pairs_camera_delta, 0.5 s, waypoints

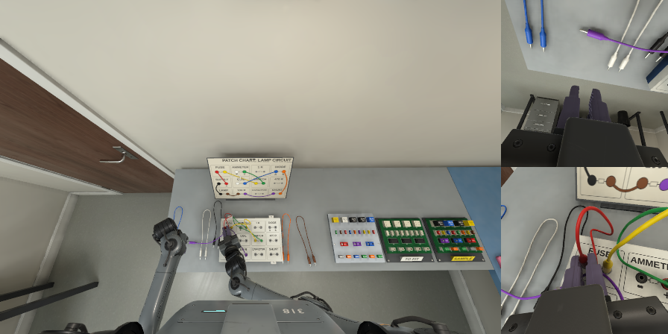R -130 334 890, -31 -44 84, 92 -38 14, 10. L -328 391 791, 0 72 69, 100 -1 1, 17. Base. Head 0 69. Camera 1016, 0 -36 -93

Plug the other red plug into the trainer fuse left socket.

R: position x=+1 y=+4 z=+2 rotation rx=-0.7 ry=+0.2 rz=+0.4 grip=+15 | L: position x=+0 y=+1 z=-1 rotation rx=-0.1 ry=+0.0 rz=+0.0 | base forward=+0 left=+0 turn_left=+0.0
